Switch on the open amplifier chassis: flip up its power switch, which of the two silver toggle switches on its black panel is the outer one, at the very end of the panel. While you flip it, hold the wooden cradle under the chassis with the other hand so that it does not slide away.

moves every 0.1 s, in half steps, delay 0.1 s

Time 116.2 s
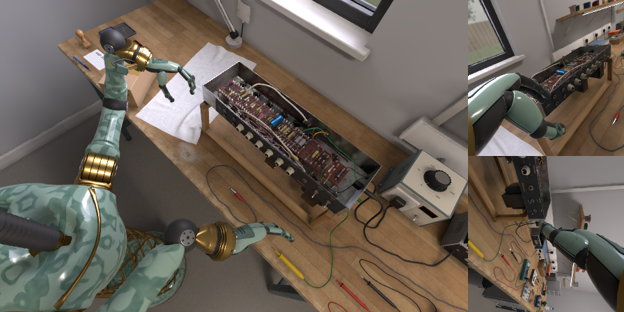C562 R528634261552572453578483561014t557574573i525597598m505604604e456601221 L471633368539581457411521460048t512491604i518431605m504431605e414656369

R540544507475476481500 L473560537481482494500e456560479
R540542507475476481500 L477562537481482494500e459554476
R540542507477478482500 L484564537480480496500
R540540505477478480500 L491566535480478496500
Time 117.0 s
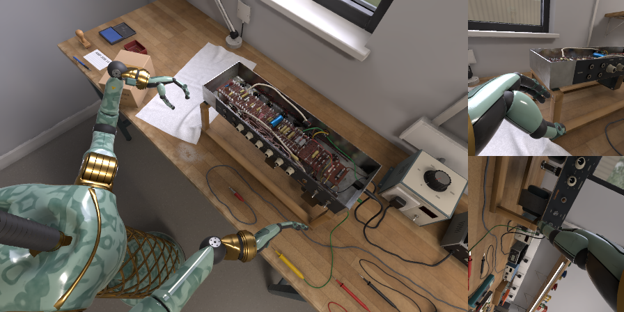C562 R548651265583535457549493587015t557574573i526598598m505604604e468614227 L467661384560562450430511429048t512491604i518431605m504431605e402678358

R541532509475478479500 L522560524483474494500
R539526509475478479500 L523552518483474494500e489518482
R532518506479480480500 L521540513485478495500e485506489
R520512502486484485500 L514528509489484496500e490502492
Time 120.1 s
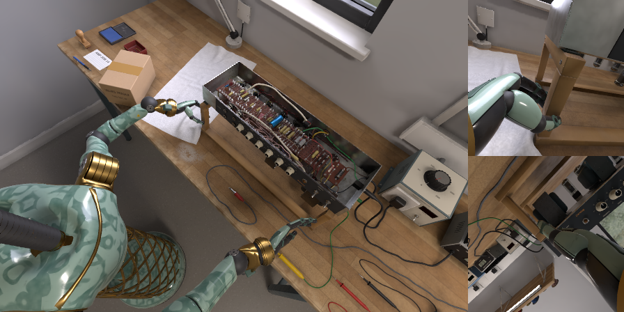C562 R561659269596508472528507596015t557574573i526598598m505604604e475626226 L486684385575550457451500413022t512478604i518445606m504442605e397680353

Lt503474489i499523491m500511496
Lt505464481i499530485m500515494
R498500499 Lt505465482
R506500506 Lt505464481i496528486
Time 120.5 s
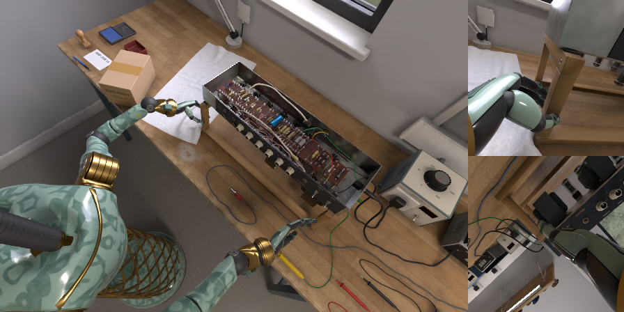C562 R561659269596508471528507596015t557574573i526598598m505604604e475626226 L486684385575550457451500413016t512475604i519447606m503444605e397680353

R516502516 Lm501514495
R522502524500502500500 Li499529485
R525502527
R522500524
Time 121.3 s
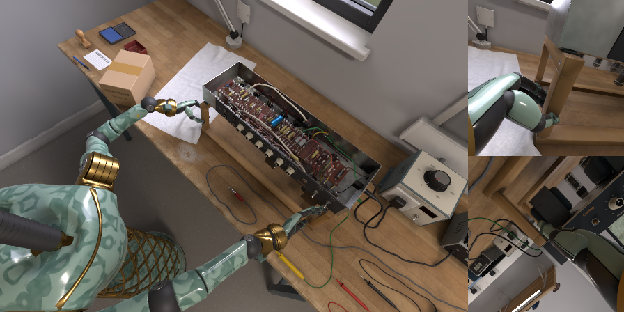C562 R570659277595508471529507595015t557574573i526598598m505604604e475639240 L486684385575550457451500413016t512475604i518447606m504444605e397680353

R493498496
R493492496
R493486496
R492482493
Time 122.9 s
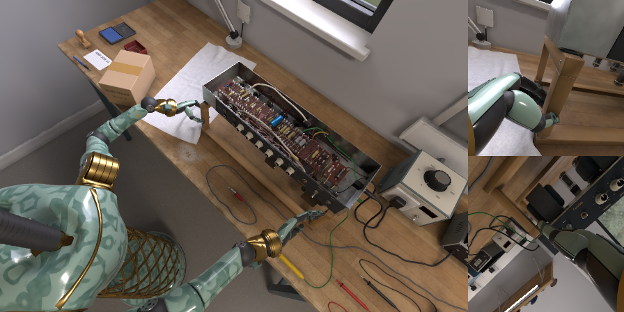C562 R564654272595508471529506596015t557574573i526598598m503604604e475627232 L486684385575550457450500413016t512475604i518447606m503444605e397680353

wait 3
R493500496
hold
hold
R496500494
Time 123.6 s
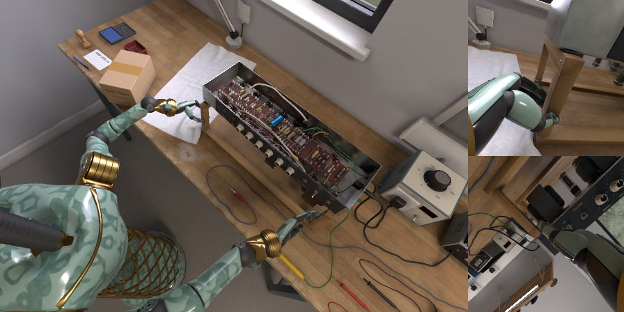C562 R564654272595508471529507596015t557574573i526598598m504604604e475627232 L486684385575550457450500413016t512475604i518447606m503444605e397680353

hold
Ri501507497m501508496 Lt505473488i499523490m501511495
R490500491i502516490m501518489e504506493 Lt502490498i500508498m500504499
R484500484i502518487m500520486 Lt500501500i500499500m500499500
R478498478m500514489 Lt500502500i500498500m500498500
R473496474 L497498497t500503500i499497500m500497500
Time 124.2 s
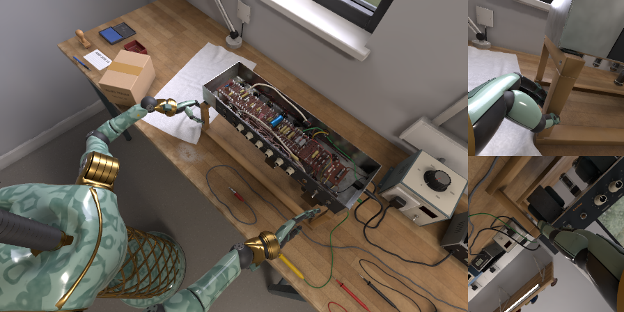C562 R562654271595508471529507596032t557574573i528614588m505622593e475625227 L486684385575550457450500413020t512477604i518445606m503443606e397679353

R471494472 L491494501t500504500i500497500m500496500
R471492472 L482488503t501511500i500488499m500488500
R471490472 L475480500t501518500i500479498m500482499
R473488472 L469470492t501518500i500479498m500484499
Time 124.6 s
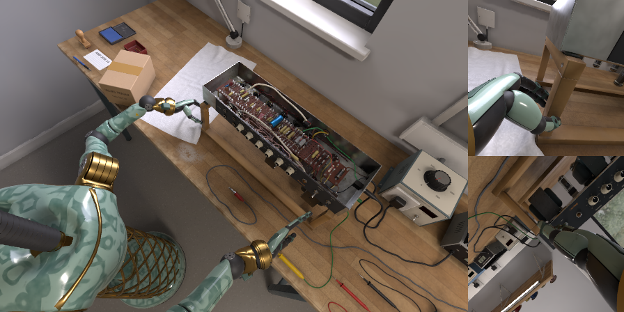C562 R556653264595508471529507596035t557574573i528617585m505626589e472619221 L483681385575550457450500413042t512486604i518433606m503431606e395679353

R475488473 L470464471i500488499m500491499
R477488475 L475460448i500497500
R480488479 L485460425
R483488482 L494462410
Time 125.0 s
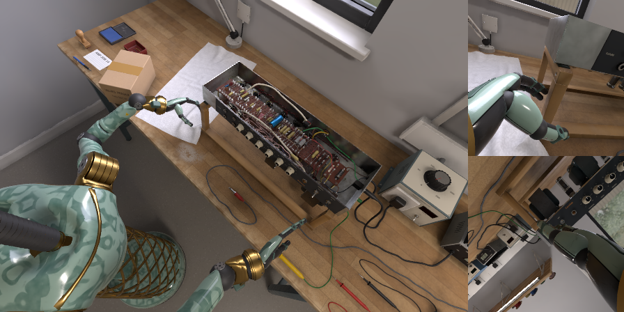C562 R552650260595508471529507596035t557574573i528617585m505626589e470615216 L478675378575550458451500413067t513498604i516414603m503422605e389678349

R487490481 L502466404i502512503m501502501
R494496473 L515472410i504520505m502504501
R501500473 L521482431i508530508
L513494468i504511502
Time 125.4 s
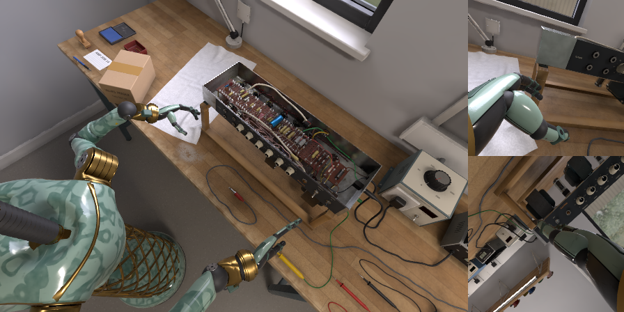C562 R549648257595508470529506595035t557574573i528617585m505626589e468614212 L478669362576550458452500412065t513499604i516421605m503422605e388677349

L499502504i501499500
R492496523 L490504518i500495500
R489496513 L489502515e494492500
Le497490503
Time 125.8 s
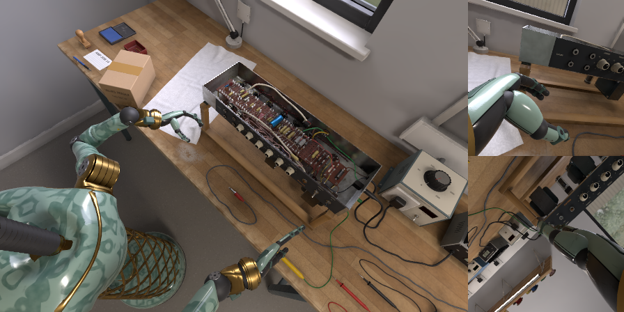C562 R550648258595508471529507596035t557574573i528617585m505626589e468613215 L478669361575550457451500413063t513499604i518424606m504423605e387677348

hold
R502502488 Le509506505
R501500492500500500500
L498500499
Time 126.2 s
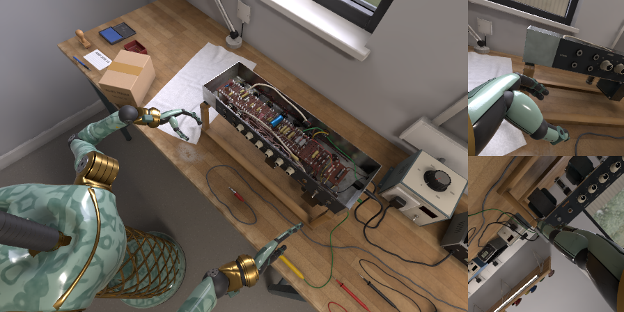C562 R550649257595508471529507596035t557574573i528617585m505626589e468613214 L478669361575550457450500413063t513499604i518423606m504423605e387677348

hold
hold
hold
hold
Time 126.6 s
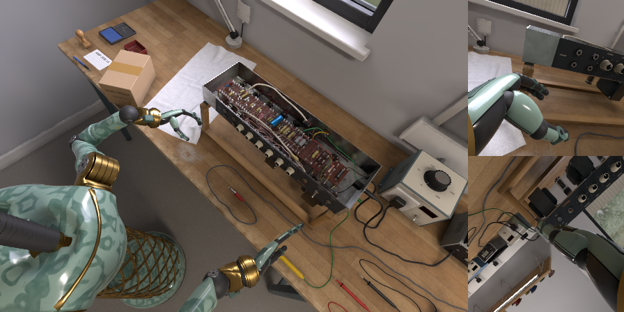C562 R549648258595508471529507596035t557574573i528617585m505626589e468613214 L478669361575550457450500413063t513499604i518423606m504423605e387677348

hold
hold
hold
hold
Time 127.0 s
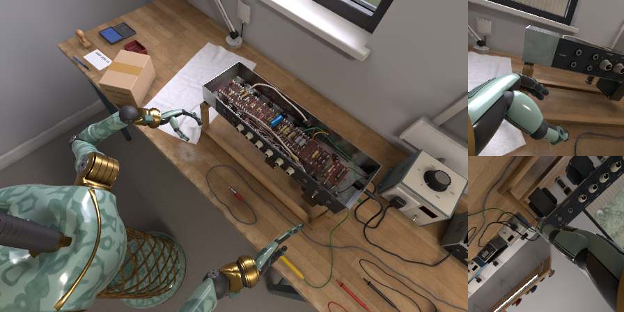C562 R550648257595508471529507596035t557574573i528617585m505626589e468613214 L478669361575550457450500413063t513499604i518423606m504423605e387677348

hold
hold
hold
hold
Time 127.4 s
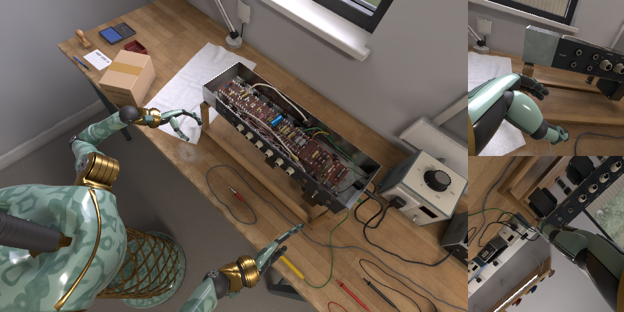C562 R550648257595508471529507596035t557574573i528617585m505626589e468613214 L478669361575550457450500413063t513499604i518423606m504423605e387677348

done
